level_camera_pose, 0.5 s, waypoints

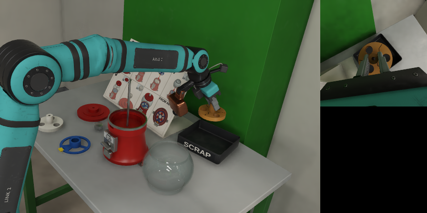R 253 590 1115, 48 84 24, 45 0 -89, 23. Camera 776, 5 48 87, 100 -9 0
R563648529548584524545500411023

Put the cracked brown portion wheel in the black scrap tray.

R566669529548584525546500411014
